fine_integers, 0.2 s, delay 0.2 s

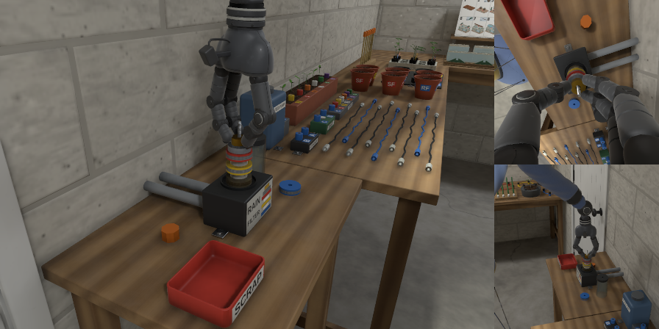R 695 53 174, 5 0 -100, 99 -9 5, 17, tips 0 -20 176, 15 19 177, -15 19 177. Camera 272 492 398, 61 -67 -42, -73 -68 2
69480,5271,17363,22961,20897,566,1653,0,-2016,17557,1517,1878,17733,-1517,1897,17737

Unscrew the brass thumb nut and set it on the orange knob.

69514,5456,17367,26465,16221,487,2064,0,-2297,17573,1517,2140,17736,-1517,2121,17756
